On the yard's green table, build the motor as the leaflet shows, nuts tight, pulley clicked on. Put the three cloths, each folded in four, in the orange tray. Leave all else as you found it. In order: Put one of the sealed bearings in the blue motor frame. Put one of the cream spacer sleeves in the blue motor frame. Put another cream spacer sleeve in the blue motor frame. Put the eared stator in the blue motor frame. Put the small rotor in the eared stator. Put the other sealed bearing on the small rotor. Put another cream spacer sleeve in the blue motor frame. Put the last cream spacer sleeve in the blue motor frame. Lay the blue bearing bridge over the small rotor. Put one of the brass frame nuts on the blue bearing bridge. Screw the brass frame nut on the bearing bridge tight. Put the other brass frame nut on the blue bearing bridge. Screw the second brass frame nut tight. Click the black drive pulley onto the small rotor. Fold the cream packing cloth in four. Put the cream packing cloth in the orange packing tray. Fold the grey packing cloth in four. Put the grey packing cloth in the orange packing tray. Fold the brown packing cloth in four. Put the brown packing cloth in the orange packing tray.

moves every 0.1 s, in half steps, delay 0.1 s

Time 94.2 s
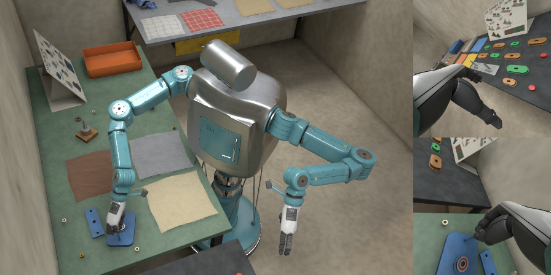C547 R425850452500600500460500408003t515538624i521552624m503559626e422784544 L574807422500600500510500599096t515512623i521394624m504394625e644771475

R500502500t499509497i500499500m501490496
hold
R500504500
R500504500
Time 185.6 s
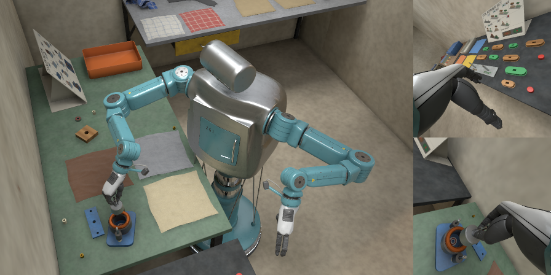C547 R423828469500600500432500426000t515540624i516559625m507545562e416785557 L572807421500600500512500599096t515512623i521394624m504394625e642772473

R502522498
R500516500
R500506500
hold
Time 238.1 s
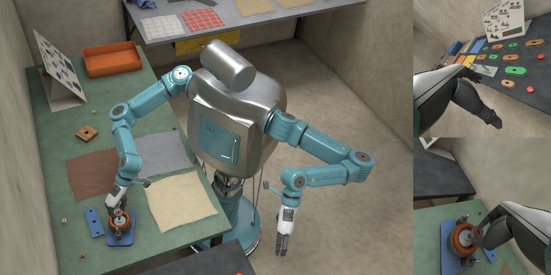C547 R423843467500600500432500426015t516526624i516566625m507545563e421799556 L572807421500600500512500599096t515512623i521394624m504394625e642771473

R500512500
R500514500
R500512500
R502510500
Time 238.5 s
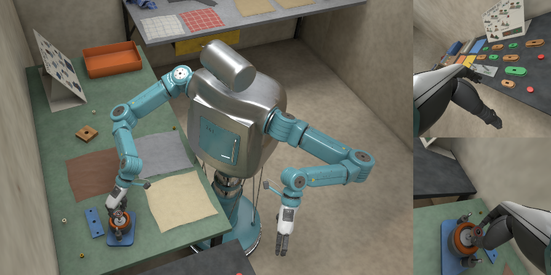C547 R423845467500600500432499426015t517526624i516566625m507545563e421800556 L572807421500600500512500599096t515512623i521394624m504394625e642771473

hold
hold
hold
hold
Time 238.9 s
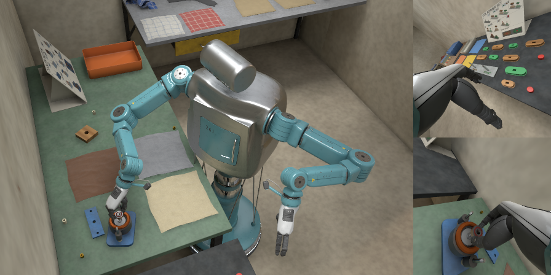C547 R423846467500600500432499426015t517526624i516566625m507545563e421801557 L572807421500600500512500599096t515512623i521394624m504394625e642771473

R500504500
R498508500
R498510500
R500510500
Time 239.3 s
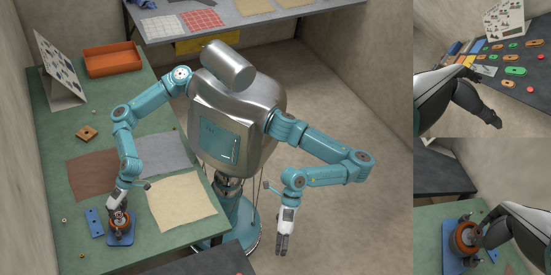C547 R423847467500600499432499426015t517526624i516566625m507545563e422801557 L572807421500600500512500599096t515512623i521394624m504394625e642771473

R500512500t500516496
R500510500
R500510500
R500512500
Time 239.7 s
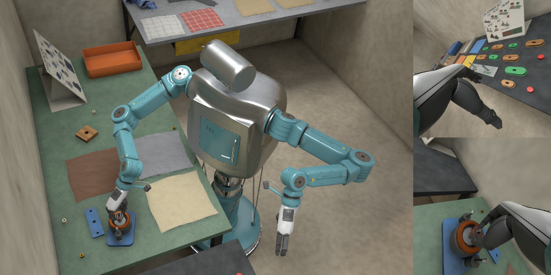C547 R423849467500600500432499426015t516526624i516566625m507545563e422802557 L572807421500600500512500599096t515512623i521394624m504394625e642771473

R500514500
R500514500
R500500500
hold
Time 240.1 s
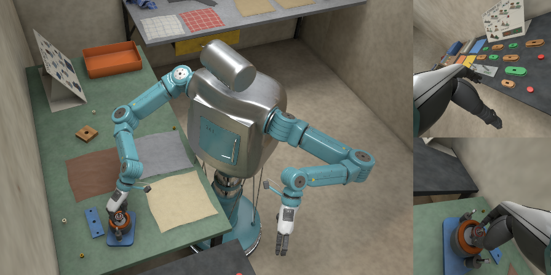C547 R423850466500600499432499426015t515526624i516566625m507545563e422803557 L572807422500600500512500599096t515512623i521394624m504394625e642771473

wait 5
R500502502
R500504502
R500506500
R500506500
R502508500
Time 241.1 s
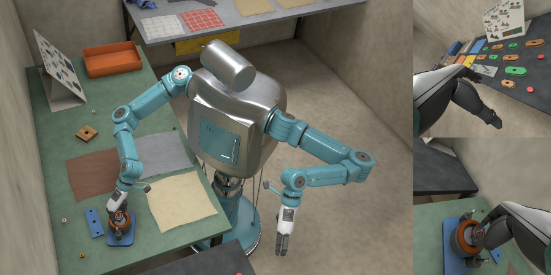C547 R423850466500600499432499426015t515526624i516566625m507545563e422803557 L572807422500600500512500599096t515512623i521394624m504394625e642771473

hold
R500506502
R500504502
hold
R502502500t503516495i501486496
hold
